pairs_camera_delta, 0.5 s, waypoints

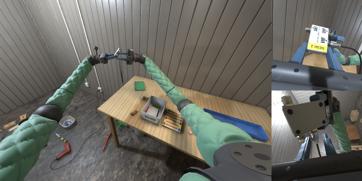R -141 -273 756, -98 -4 -21, -16 80 58, 32. L -173 -293 808, 98 -21 1, 14 60 -79, 50. Camera 685, 0 -80 -60

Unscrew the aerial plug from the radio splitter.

R: position x=+0 y=-2 z=-3 rotation rx=+3.0 ry=+12.3 rz=-15.7 grip=-32 | L: position x=-6 y=-8 z=-8 rotation rx=-3.0 ry=-12.4 rz=+16.3 grip=-10
